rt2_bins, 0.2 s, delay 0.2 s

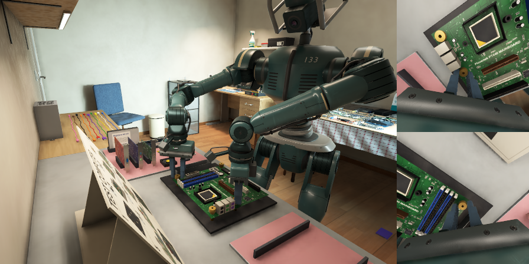R 508 -209 57, 0 0 -100, 51 -86 0, 23. L 488 25 57, -1 1 -100, -86 -51 0, 19. Base. Camera 1000 318 443, -71 -63 -31, -66 75 1

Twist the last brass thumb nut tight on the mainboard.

0 129 127 128 128 128 216 203 127 127 128 128 128 211 177 128 128 128
